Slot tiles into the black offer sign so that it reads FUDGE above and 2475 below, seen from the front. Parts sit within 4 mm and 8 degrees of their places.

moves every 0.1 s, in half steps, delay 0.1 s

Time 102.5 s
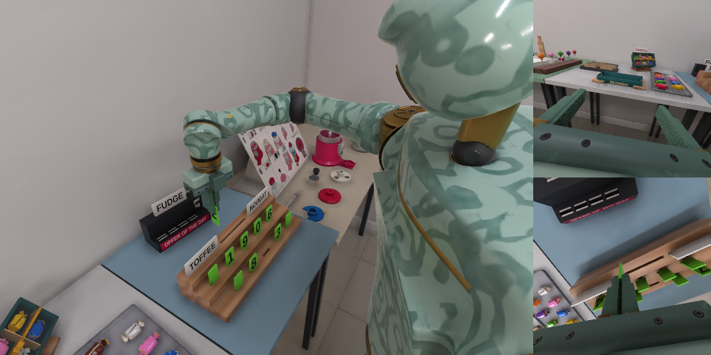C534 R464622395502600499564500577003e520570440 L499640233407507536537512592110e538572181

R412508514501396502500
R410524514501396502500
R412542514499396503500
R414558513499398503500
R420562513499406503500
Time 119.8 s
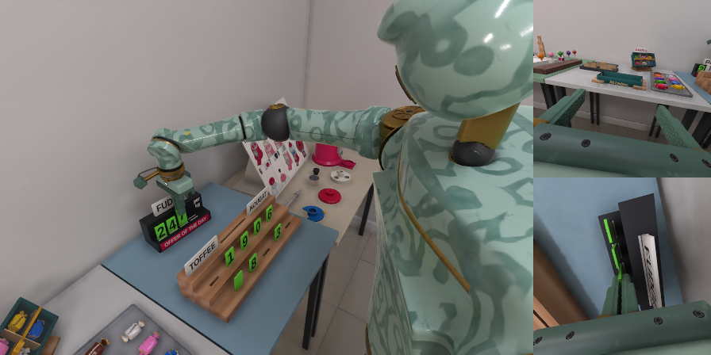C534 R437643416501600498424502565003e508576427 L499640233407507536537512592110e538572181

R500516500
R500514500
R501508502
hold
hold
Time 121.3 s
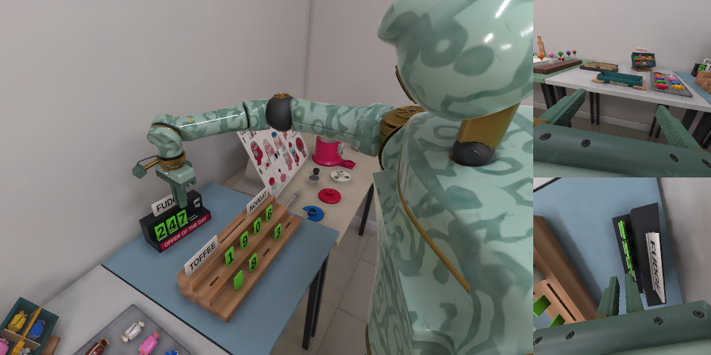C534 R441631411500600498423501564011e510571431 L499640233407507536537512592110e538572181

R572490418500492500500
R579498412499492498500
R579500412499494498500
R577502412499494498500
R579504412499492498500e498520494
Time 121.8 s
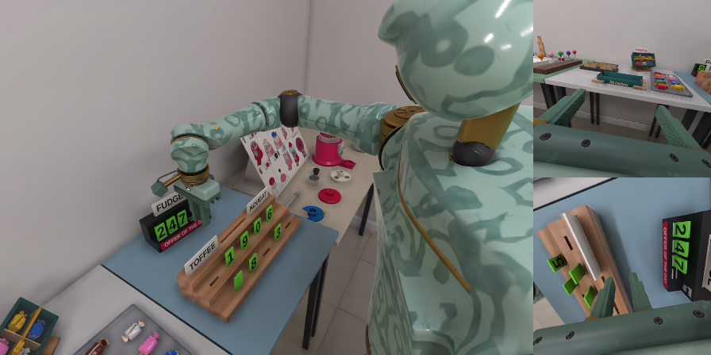C534 R459628391500600499420500560024e516570436 L499640233407507536537512592110e538572181

R579512412497492499500
R575524415497492499500
R566540424499494498500
R554548439500496500500
R536542461500496500500
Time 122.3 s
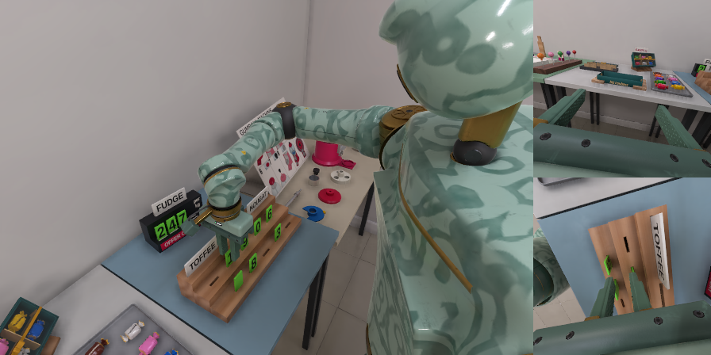C534 R478633368500600499416501554024e513577432 L499640233407507536537512592110e538572181

R518528484
R506516494
hold
hold
hold
R498516501
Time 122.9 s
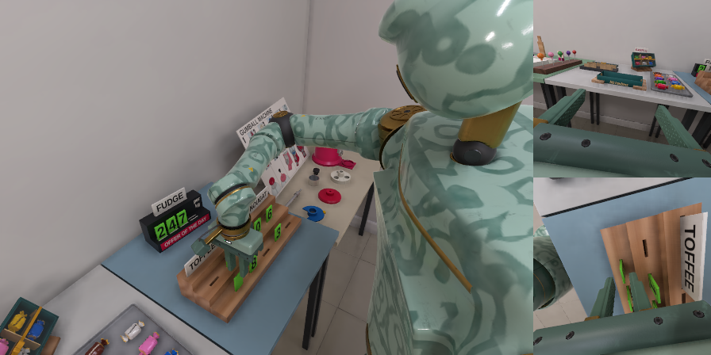C534 R483640363501600499415501553024e512582429 L499640233407507536537512592110e538572181

R498532501
R500534500499500498500
R499526498497500499492
R502516499
hold
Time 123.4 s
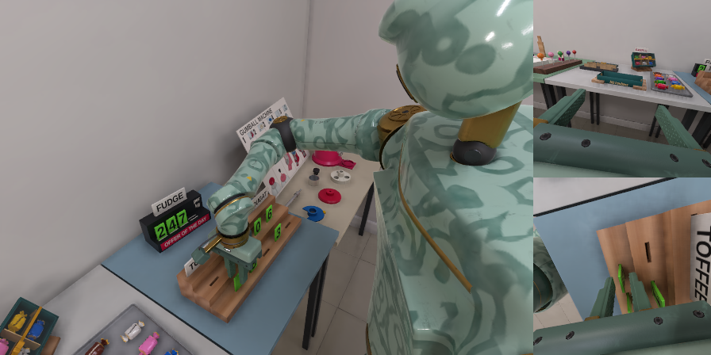C534 R483647363502600499415502553024e512586429 L499640233407507536537512592110e538572181

hold
R500498500501500502484
hold
R500496500
R500484500
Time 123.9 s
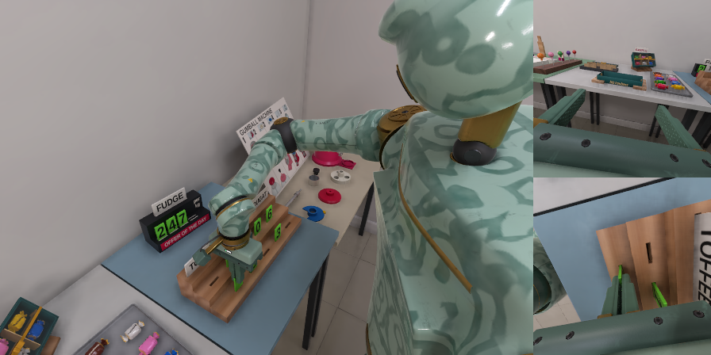C534 R483648363501600499415501553003e513586429 L499640233407507536537512592110e538572181

R500466500
R499440503500504500500
R494420508501514497500
R485408524501536497500
R475410540500560500500
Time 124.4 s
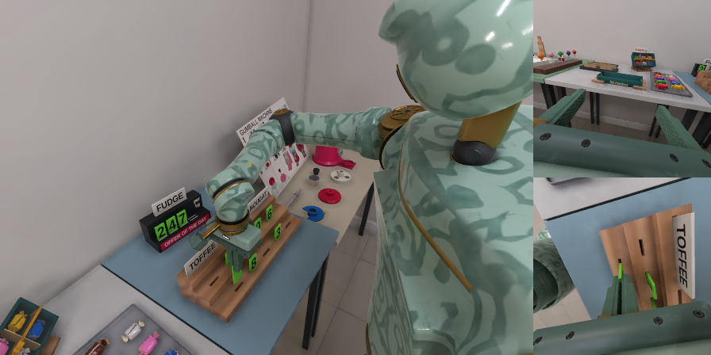C534 R482635363501600499418501557003e511579430 L499640233407507536537512592110e538572181

R467428553500582500500
R461448561501594497500
R458470564502600499500
R457490562502600499500e517514513
R458500564500602500500
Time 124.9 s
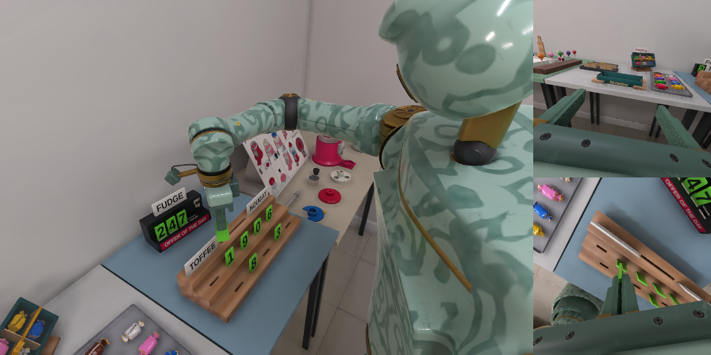C534 R473618378501600498480502598003e515572436 L499640233407507536537512592110e538572181

R458500564503600501500
R458500564503600501500
R459500562502600499500
R460500563502602499500
R458500564502602499500e500498500
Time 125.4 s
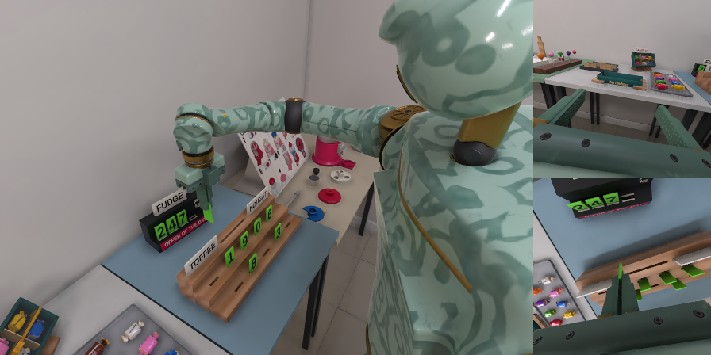C534 R461618395501600498569501572003e519576438 L499640233407507536537512592110e538572181

R460500563500600500500e498488501
R458500564503600501500e495488497
R457508562503600501500e490492495
R458518560502598499500e488502489
R465538553500584500500e487512487
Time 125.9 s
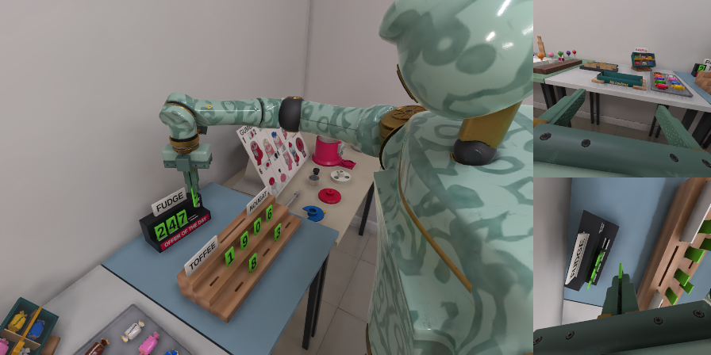C534 R450619413501600498599499484003e517574437 L499640233407507536537512592110e538572181

R472558543501568502500e491522486
R483568526503544501500e496534487
R493566511503520501500
R499552503
R500532500
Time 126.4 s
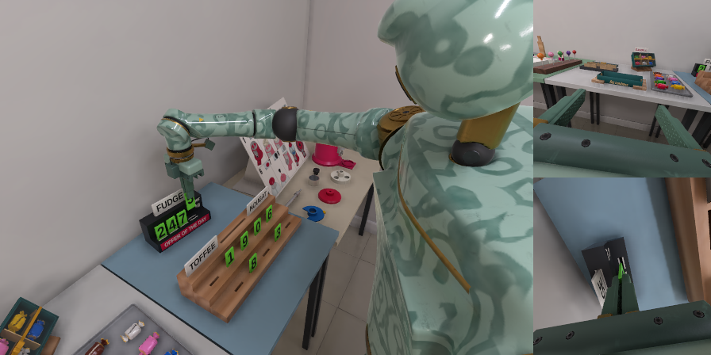C534 R443634423501600498576498435003e515581433 L499640233407507536537512592110e538572181

R501516497
hold
hold
hold
R499504498
R499512496503500501500
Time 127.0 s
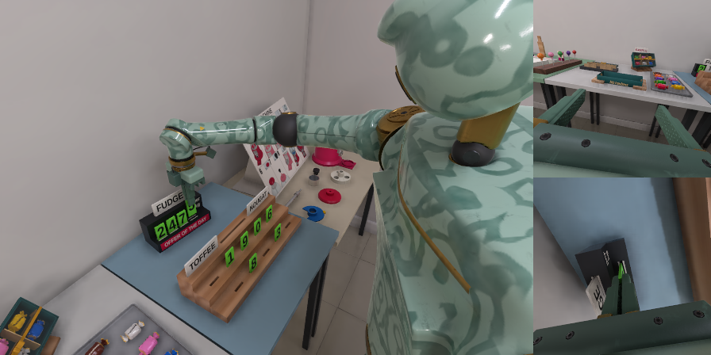C534 R443639423500600499576499435003e515583432 L499640233407507536537512592110e538572181

R499516498
R502514499
R502514499
R500518500
R500518500
